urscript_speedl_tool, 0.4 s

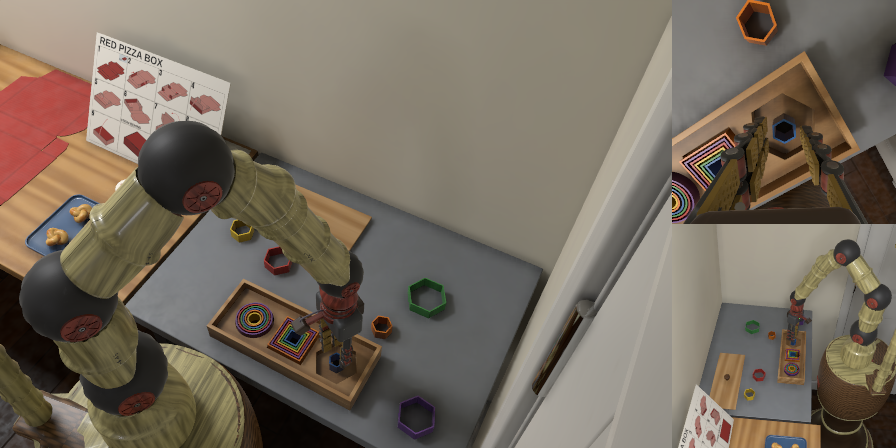R 10 1181 621, 0 100 0, 52 0 -86, 37. Base. Camera 1253, 0 78 63, 100 0 0

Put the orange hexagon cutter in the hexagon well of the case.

speedl(in_tool([0.206, -0.037, -0.044, 0.00, -0.02, -0.52]), a=5)
rq_move(154)
set_base([0.000, 0.000, 0.000])
